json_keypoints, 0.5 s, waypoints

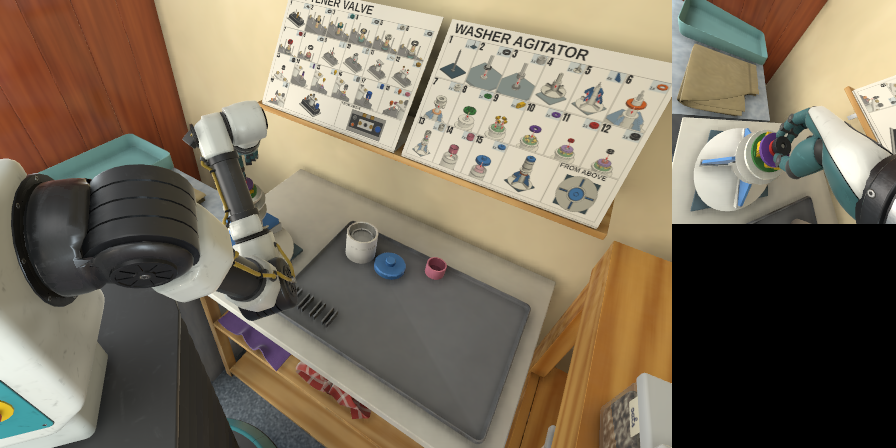R 467 -281 279, 0 0 -100, 99 12 0, 22, tips 14 32 124, 25 69 125, 5 69 125, -10 40 60, -21 40 55. Base. Camera -299 -286 820, 70 -22 -68, -27 -96 3
{"arm": {"points": [466.4, -281.8, 398.6, 446.0, -283.8, 278.5, 487.5, -278.7, 278.6], "thumb": [13.8, 32.2, 123.7], "index": [25.1, 68.9, 125.0], "middle": [5.2, 69.2, 124.8], "ring": [-9.7, 40.2, 60.5], "little": [-20.6, 40.0, 54.5]}, "base": [0.0, 0.0, 0.000]}

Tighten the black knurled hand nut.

{"arm": {"points": [467.4, -282.4, 398.3, 454.6, -279.0, 278.3, 480.9, -285.1, 278.3], "thumb": [21.1, 72.9, 101.7], "index": [21.2, 47.3, 117.9], "middle": [5.2, 49.3, 116.5], "ring": [-9.6, 41.1, 56.7], "little": [-21.0, 41.0, 51.2]}, "base": [0.1, 0.0, 0.000]}
